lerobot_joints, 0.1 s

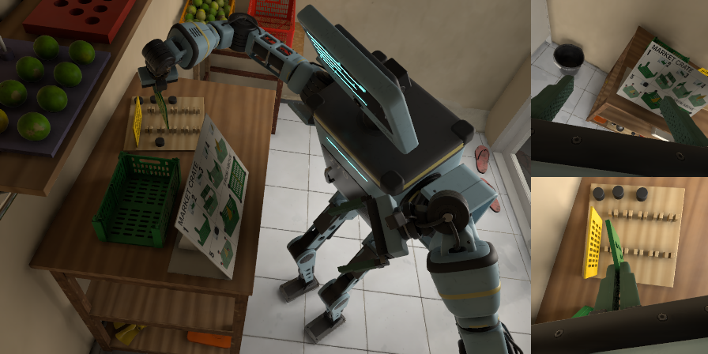R joints 141 76 -111 95 -108 106 110, 439 -598 256, -7 -44 -89, -99 14 1, 4. L joints 103 60 -22 141 96 -94 -120, 365 209 444, 66 -45 -61, -42 -89 20, 110. Torso joints 435. Base. Camera 776 458 1145, -40 -50 -77, -85 52 10
{"right_j1.pos": 141.2, "right_j2.pos": 76.5, "right_j3.pos": -110.9, "right_j4.pos": 94.7, "right_j5.pos": -107.9, "right_j6.pos": 106.4, "right_j7.pos": 110.5, "right_grip.pos": 4, "left_j1.pos": 103.2, "left_j2.pos": 59.7, "left_j3.pos": -21.9, "left_j4.pos": 141.2, "left_j5.pos": 95.6, "left_j6.pos": -93.9, "left_j7.pos": -120.5, "left_grip.pos": 100, "t1.pos": 435.1, "forward.pos": 0.0, "left.pos": 0.0, "turn_left.pos": 0.0}

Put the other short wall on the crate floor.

{"right_j1.pos": 138.8, "right_j2.pos": 70.9, "right_j3.pos": -109.2, "right_j4.pos": 95.4, "right_j5.pos": -106.1, "right_j6.pos": 103.5, "right_j7.pos": 109.1, "right_grip.pos": 0, "left_j1.pos": 103.2, "left_j2.pos": 59.7, "left_j3.pos": -21.9, "left_j4.pos": 141.2, "left_j5.pos": 95.6, "left_j6.pos": -93.9, "left_j7.pos": -120.5, "left_grip.pos": 100, "t1.pos": 435.1, "forward.pos": -0.1, "left.pos": -0.1, "turn_left.pos": 0.0}
